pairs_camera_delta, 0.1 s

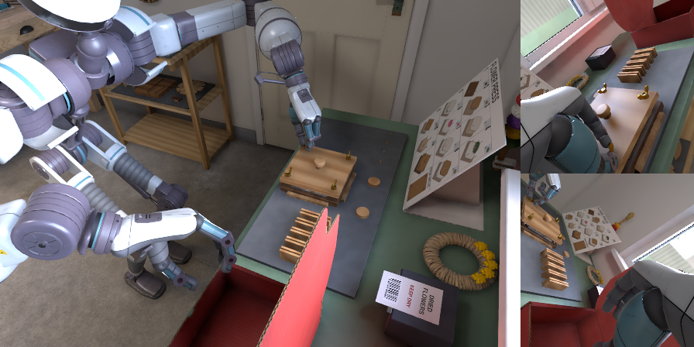R -95 168 618, 48 77 41, 83 -55 6, 46, tips 22 25 153, 30 92 154, 6 91 154. L 136 -94 1066, 11 78 61, -45 -51 73, 0, tips 24 -46 152, 24 -78 154, 9 -54 83. Base. Camera 740, -7 -74 -67

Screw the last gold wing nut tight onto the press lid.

R: position x=+0 y=+0 z=+0 grip=+1 thumb thumb_x=+0 thumb_y=+0 thumb_z=+0 index index_x=+0 index_y=+1 index_z=+0 middle middle_x=+0 middle_y=+0 middle_z=+0 | L: position x=+1 y=+1 z=+1 rotation rx=+0.1 ry=+5.8 rz=+5.5 thumb thumb_x=-1 thumb_y=-5 thumb_z=-1 index index_x=+1 index_y=+6 index_z=-1 middle middle_x=+0 middle_y=+0 middle_z=+0 | base forward=+0 left=+0 turn_left=+0.0
